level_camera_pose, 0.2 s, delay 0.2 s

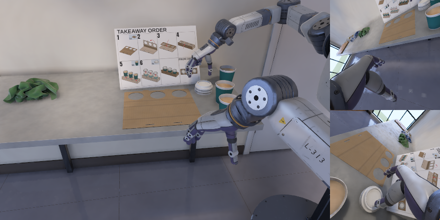R 163 419 1008, 0 100 0, -99 0 -15, 84, tips 15 -3 125, 24 96 126, 7 96 126, -10 40 62, -22 39 56. L 124 385 443, 0 100 0, 68 -1 -73, 96, tips 15 12 123, 21 -106 124, 4 -106 125, -13 -107 122, -28 -104 102. Base. Camera 1279, 0 52 85, 100 0 0
R541605502500600500401500485084t500500500i500500500m500500500r500500500l500500500 L531596361500600500568499427096t500500500i500500500m500500500r500500500l500500500 B500500500

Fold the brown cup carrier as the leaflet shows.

R518605493498600499401498487084t501500500r500500503l501500503 L522605383500600500545500410096
